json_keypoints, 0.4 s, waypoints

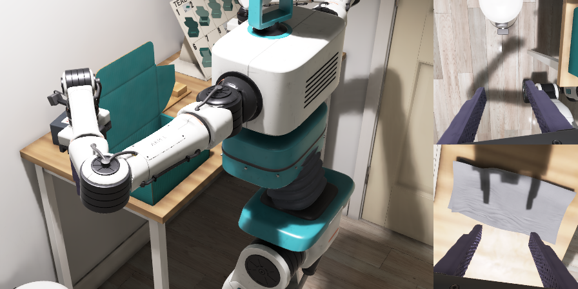R 400 -473 93, 0 0 -100, -99 -12 0, 75. L 321 362 198, 0 1 -100, 11 -99 -1, 64. Base. Camera -549 1179 1106, 45 -69 -57, -84 -54 0
{"right": {"points": [400.0, -473.6, 213.4, 447.0, -467.6, 93.2, 352.2, -479.0, 93.5]}, "left": {"points": [320.7, 361.3, 318.1, 325.5, 320.2, 197.9, 316.2, 403.8, 198.3]}, "base": [0.0, 0.0, 0.000]}

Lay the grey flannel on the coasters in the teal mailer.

{"right": {"points": [403.4, -507.5, 193.3, 450.5, -507.9, 73.1, 355.1, -508.4, 73.6]}, "left": {"points": [320.7, 361.3, 318.1, 325.2, 320.5, 197.8, 316.0, 404.1, 198.5]}, "base": [-0.2, 0.0, 0.000]}
